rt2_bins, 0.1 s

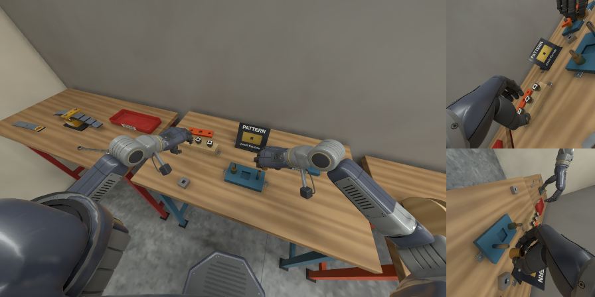R 478 -69 127, 44 1 -90, -3 100 0, 19, tips 16 29 124, 21 63 126, 4 64 126, -12 56 122, -27 58 109. L 477 269 157, 42 5 -91, -79 51 -34, 41, tips 15 -19 124, 21 -75 125, 4 -75 125, -13 -75 121, -28 -78 109. Base. Camera 109 19 620, 64 15 -75, 23 -97 0

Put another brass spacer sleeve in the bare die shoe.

0 127 130 126 128 128 129 243 128 128 128 128 128 128 128 128 128 128 128 128 128 128 128 128 128 128 128 128 128 145 128 128 128 128 128 128 128 128 128 128 128 128 128 128 128 128 128 128
